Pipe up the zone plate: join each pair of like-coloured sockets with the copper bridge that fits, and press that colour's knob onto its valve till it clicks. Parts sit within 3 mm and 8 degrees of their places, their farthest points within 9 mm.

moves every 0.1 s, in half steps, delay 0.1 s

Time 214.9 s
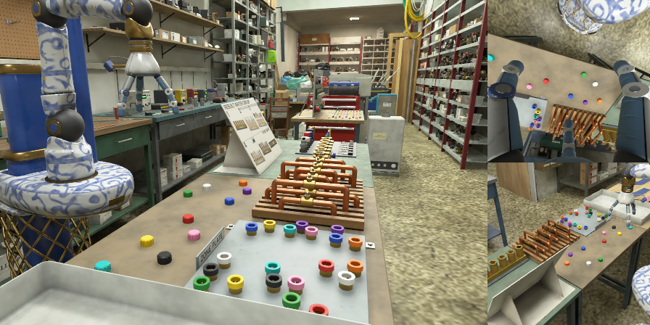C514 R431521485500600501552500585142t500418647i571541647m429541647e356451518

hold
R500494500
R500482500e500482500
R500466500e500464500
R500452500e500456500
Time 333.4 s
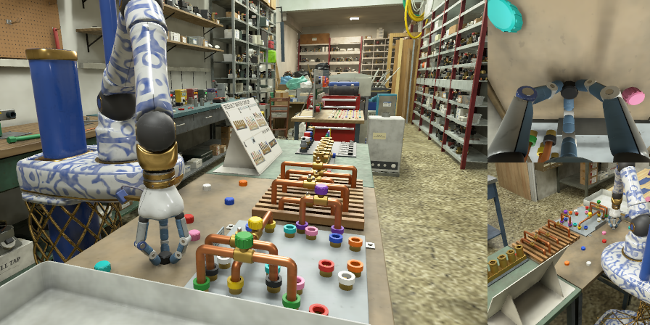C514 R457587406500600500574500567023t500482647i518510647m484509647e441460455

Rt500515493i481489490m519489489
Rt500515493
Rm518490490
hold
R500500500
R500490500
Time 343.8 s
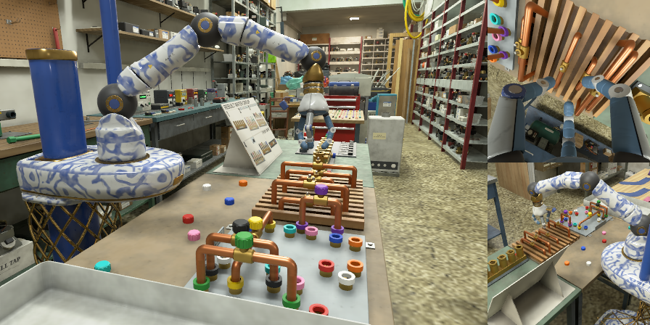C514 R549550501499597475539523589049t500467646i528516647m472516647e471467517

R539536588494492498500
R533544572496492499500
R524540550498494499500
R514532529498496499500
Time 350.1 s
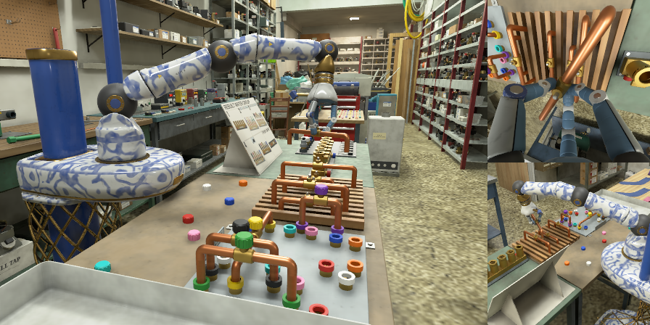C514 R555543511490596474572525565011t500470646i504502646m494502645e480484520

R491500464501538498500
R491498464501538498500
R488498465501538498500
R489498463501538498500
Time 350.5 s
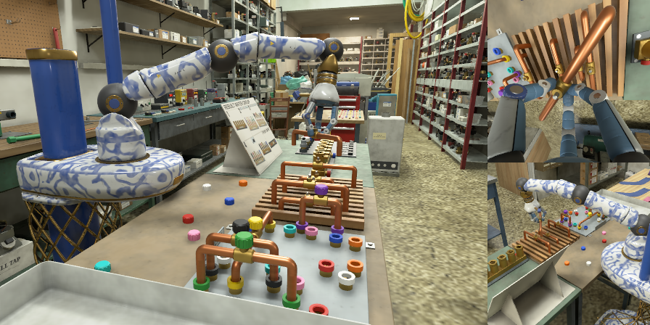C514 R553543504485597479588523542011t500470646i504502646m494502645e481484515

R491498464503538499500
R491498464503538499500
R489500463501538498500
R488498465501538498500
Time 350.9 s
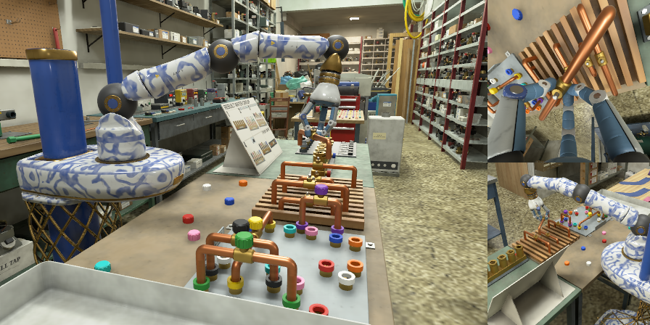C514 R551543496480597485596522516011t500470646i504502646m494502645e482485510

R489496463503540499500
R491498464502540501500
R491498464500538500500
R491498464500538500500
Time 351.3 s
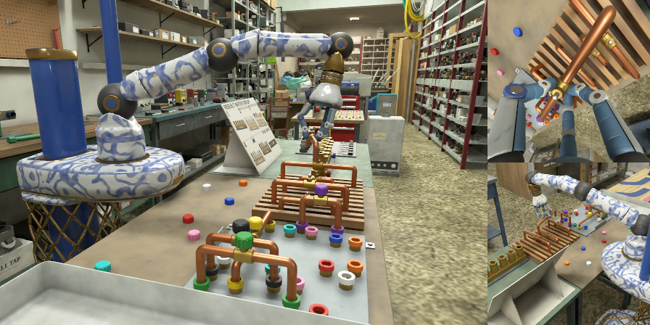C514 R549543489477597493597522487011t500470646i504502646m494502645e482485504

R488498465503538499500
R489500463502538501500
R491498464502538501500
R489498463500538500500
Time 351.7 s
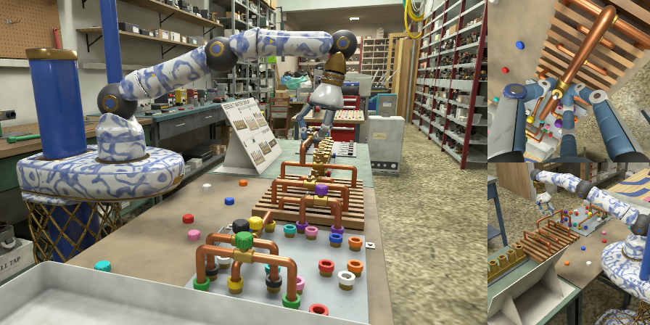C514 R546543481476597500589522461011t500470646i504502646m494502645e481485498

R489498463500538500500
R488498465502538501500
R491498464502538501500
R489498463502538501500
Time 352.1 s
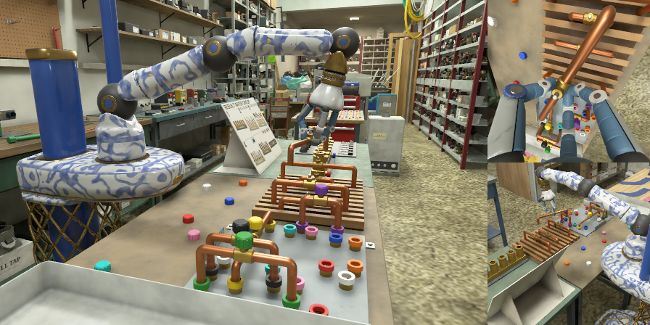C514 R544543474477597507574523437011t500470646i504502646m494502645e480484492

R488498465502538501500
R488498465501538503500
R491498464501538503500
R491498464501538503500
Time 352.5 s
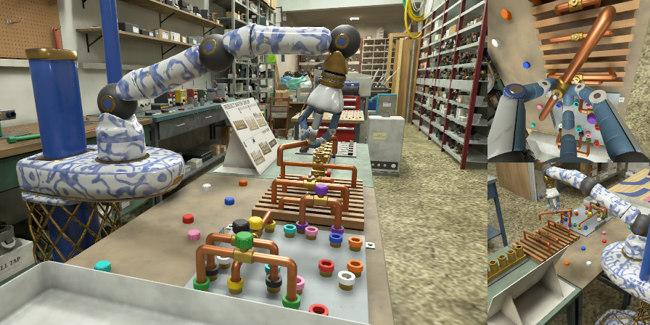C514 R542542466479596515550524417011t500470646i504502646m494502645e479484485

R488498465500538500500
R488498465500538500500
R489496466500538500500
R489498463498538499500
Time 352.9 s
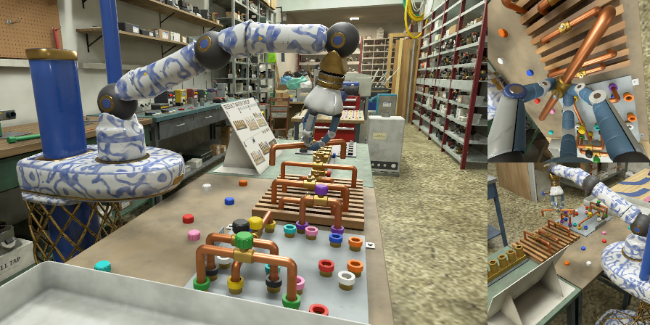C514 R540542458483596521524525406011t500470646i504502646m494502645e477482481

R488498465498538499500
R488496465500538500500e490492493
R488498465500540500500e491490492
R489498466500538500500
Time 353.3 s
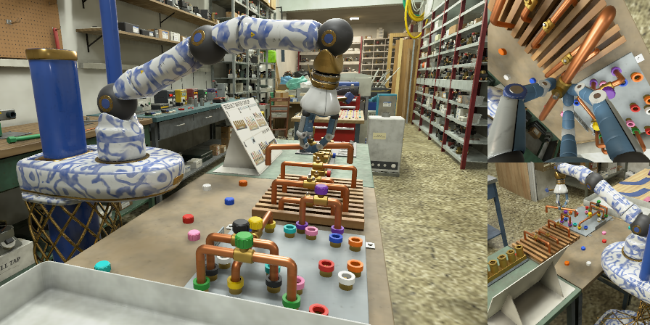C514 R537542450490596524496524403011t500470646i504502646m494502645e474479479

R488498465498538499500
R488498465497538501500
R489498466499538502500
R489498466500538500500
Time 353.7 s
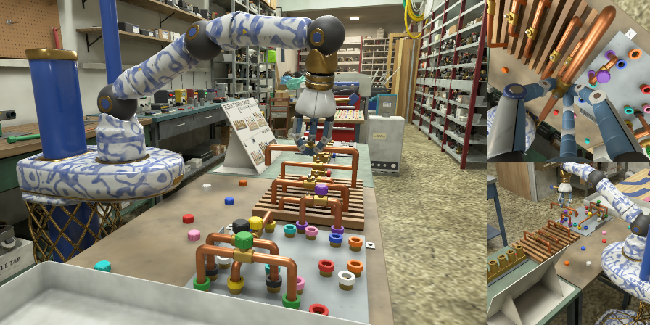C514 R535542444496597525472523407011t500470646i504502646m494502645e472477477

R489498466498538499500
R488496465500538500500
R488498465500538500500
R488498465500538500500
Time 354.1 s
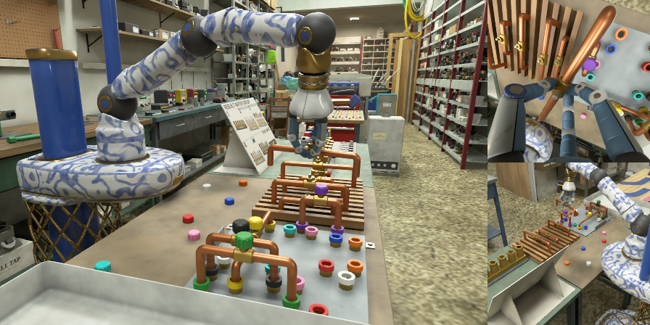C514 R533542437503597525447523419011t500470646i504502646m494502645e470475475

R488498468498538499500
R489498466500540500500
R489498466499540502500
R488498468499536502500
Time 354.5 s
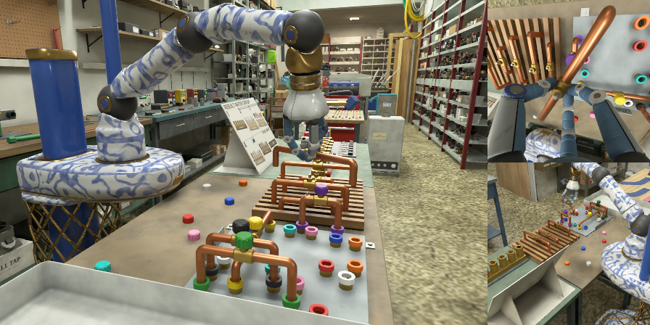C514 R531542429510597523425523438011t500470646i504502646m494502645e468473473

R494498481498522499500
hold
R500498500500500500500
hold
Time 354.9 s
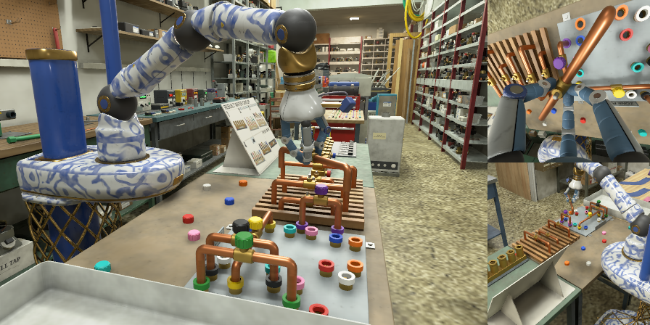C514 R530542424514597520416522451011t500470646i504502646m494502645e467472473

hold
R495498487500516500500
R492498473500532500500
R488498465500538500500
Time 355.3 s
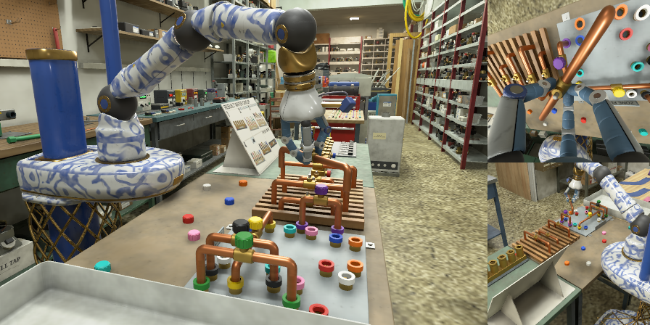C514 R530542424514597520413522455011t500470646i504502646m494502645e467472472

R488498465500538500500
R489498466500538500500
R489498466500540500500
R489498466499540502500
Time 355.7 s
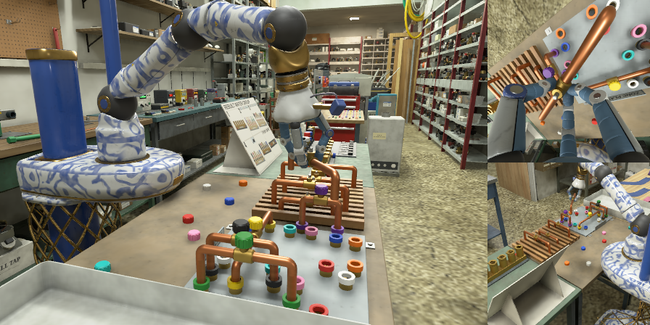C514 R527542415519597514404522485011t500470646i504502646m494502645e465471471

R491500467499538502500
R489504466500538500500
R489510466500538500500
R491518472500534500500
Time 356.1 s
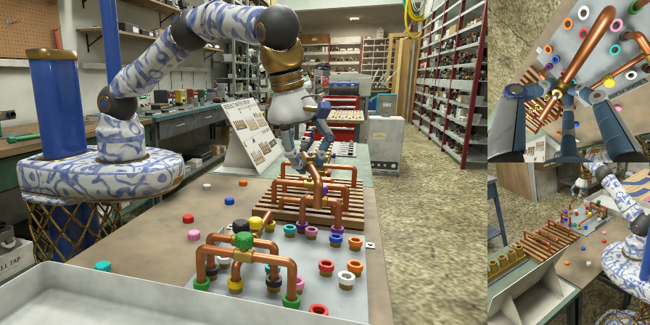C514 R525542408522597509403521510011t500470646i504502646m494502645e465471470

R493526475500530500500
R494528484500520500500
R497524491
R499514497498502499500e508508506
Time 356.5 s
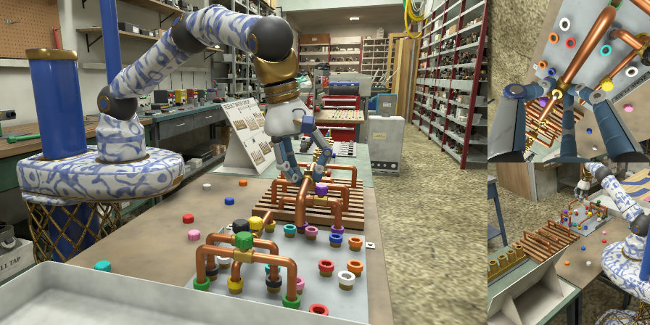C514 R524547403523597504407521530011t500470646i504502646m494502645e466473469

Re507504507
R499500502499500502500
hold
R500498500500500500500
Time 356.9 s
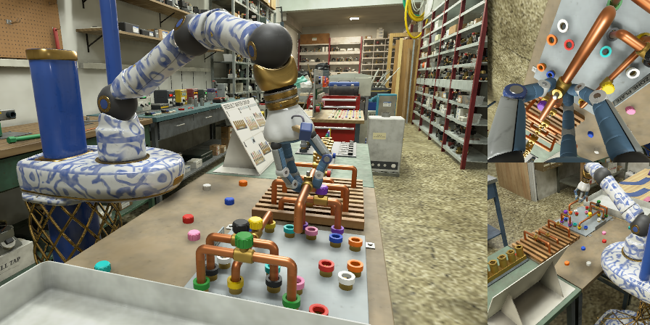C514 R523550403523597504407520531011t500470646i504502646m494502645e467475470

hold
hold
hold
R500508500
R500522500498500499500
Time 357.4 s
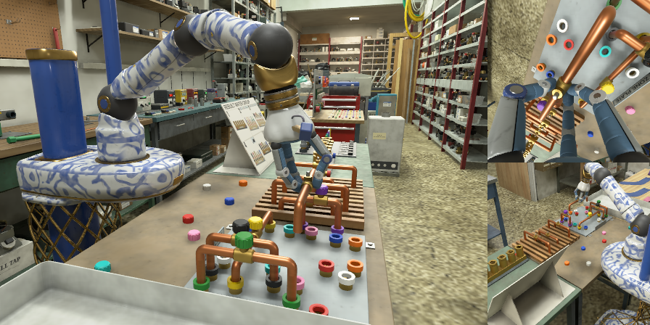C514 R523550402523597504407521531011t500470646i504502646m494502645e467475469

R500544500
R500562500499502497500
R500572500
R500570500498500499500
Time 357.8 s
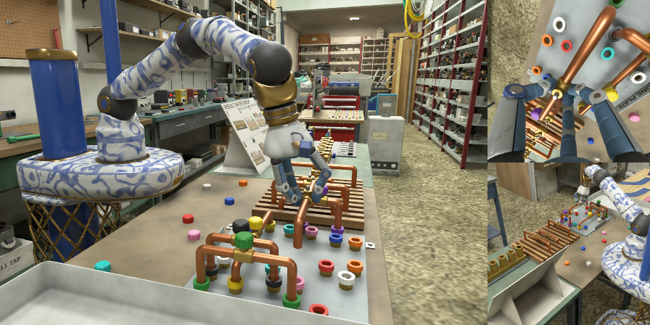C514 R524558402524597503408522532011t500470646i504502646m494502645e469477469

R500552500
R500532500
R500516500
R500512500
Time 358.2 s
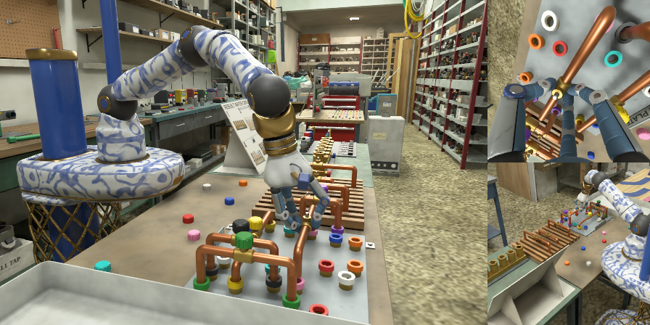C514 R523571402524597502408522532011t500470646i504502646m494502645e471482468

R500508500
R500506500
hold
hold
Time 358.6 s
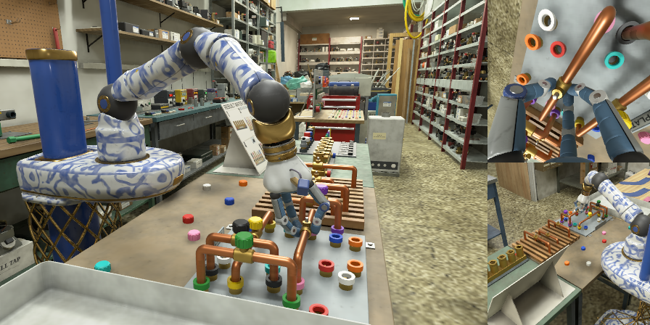C514 R523572402524597502408522532011t500470646i504502646m494502645e471482468

hold
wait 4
R500500500
R500504500t500515494i480489485m519490486
R500506500t500505498i493496496m507496496
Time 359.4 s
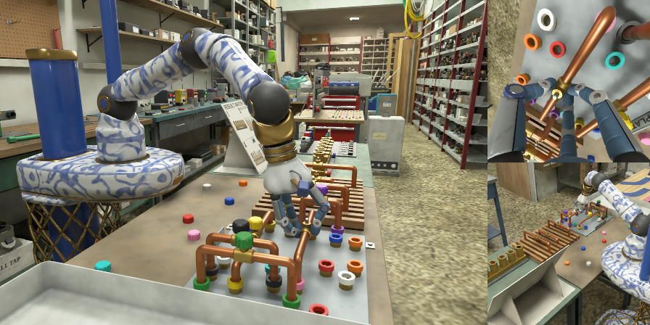C514 R523573402524597502408522532011t500470646i504502646m494502645e471482468

Rt500499500i501500500m499500500
R503502499t500499500i501501500m499501500
Rt500499500i501501500m499501500
Rt500498500i501500499m499500499
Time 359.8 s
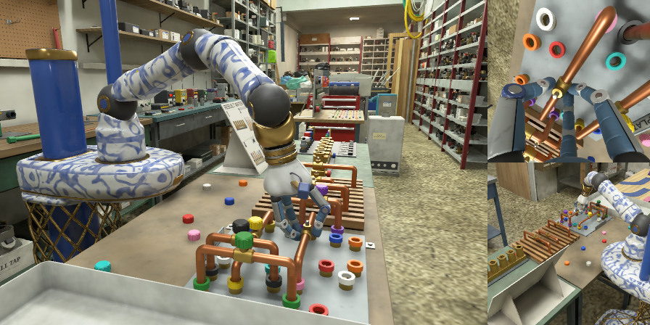C514 R524574402524597502408522532016t500468646i506504647m492504646e471483468

R500496500t500494500i506502499m494503499
R500480500t500489501i517509499m482509500
R498464499501500503500t500501500i514507499m487507500
R498458499499500504500t500506500i508504500m494504501
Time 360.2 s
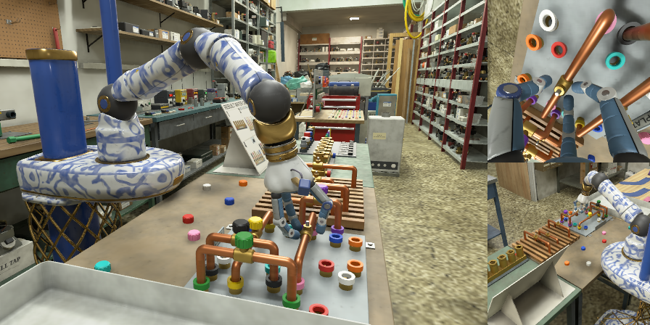C514 R524570402524597502408522531040t500461647i518510646m480511646e470481468

R501462498500500507500t500508500i502501501
R504468498499500512500t500506500
R507478497499502516500t500505500
R511488498499500516500t500504500i499500500
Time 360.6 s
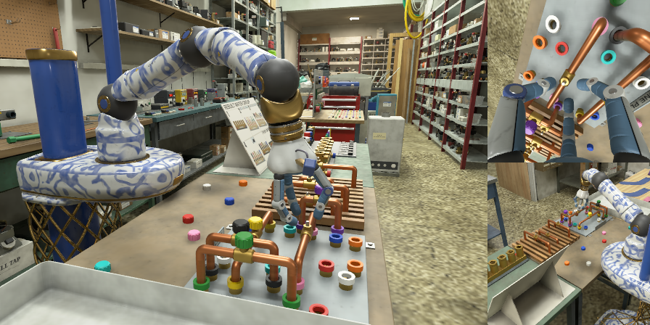C514 R524563402517598502406516531036t500470646i521511647m480512646e470481468

R511494498499500516500t500502500i497499500m502499500
R509500497499500516500t500504500i496498500m504498500
R509504497497500515500t500504500i496498500m504498500
R508506498498500510500t500504500i496497500m504498500
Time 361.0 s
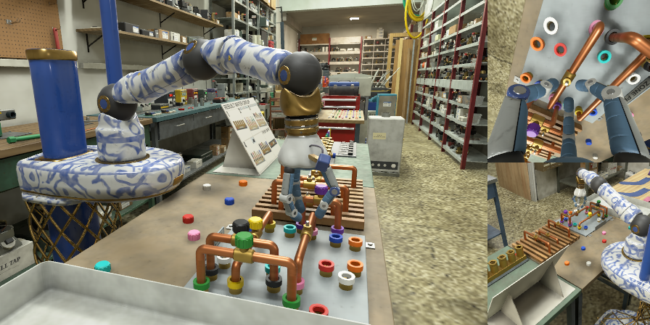C514 R526563401504600500405504531027t500475646i517510647m483510647e473491464

R504506501500500507500t500504500i496497500m504497500
Rt500504500i496497500m504497500
Rt500504500i495498500m504497500
Rt500504500i495498500m504498500
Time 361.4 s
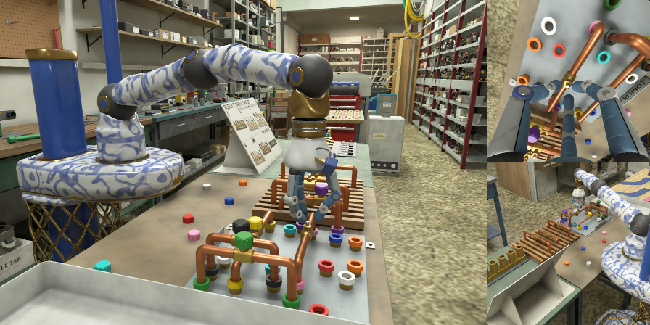C514 R527564401501600500405501531017t500480646i512507647m487507647e473495463

Rt500504500i495498500m505498500
Rt500504500i495497500m505498500
Rt500504500i495497500m505497500
Rt500504501i495497500m505497500
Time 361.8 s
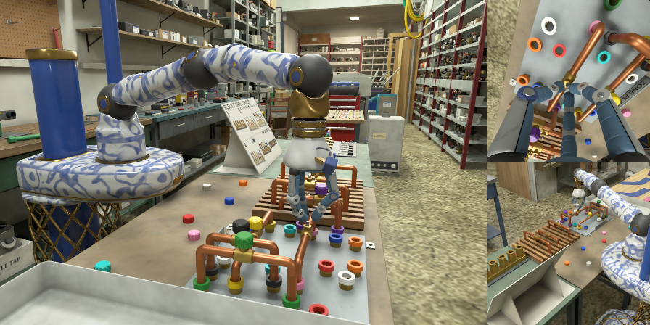C514 R527564401501600500405501531006t500485646i507504647m492505647e473494463

Rt500504500
Rt500505500m504498499
Rt500506500
Rt500505500
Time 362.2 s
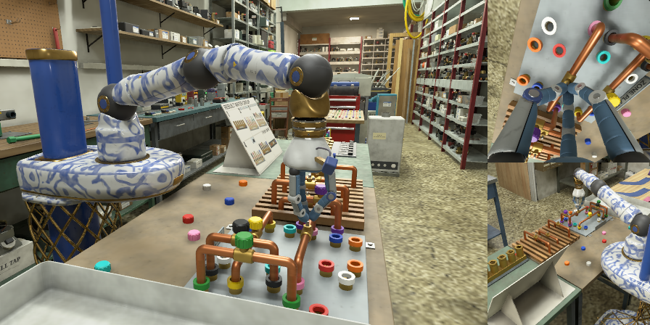C514 R527564401501600500405501531000t500490647i506503648m493503648e473494463

R503506502t500504499i497499498
R505512503t500505497i493496495m508496495
R503512502
R502512501i491495496m508495496
